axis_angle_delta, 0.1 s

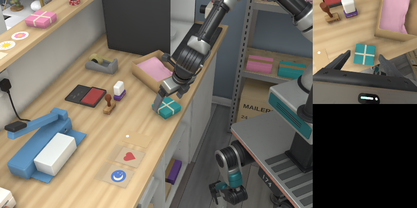R 280 484 912, 40 12 -91, 28 -96 0, 113. Camera -665 906 1772, 71 -28 -65, -39 -92 -2

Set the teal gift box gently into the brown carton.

position: 0.6 0.2 -2.8; rotation: 0.82 -0.57 0.00 0.2
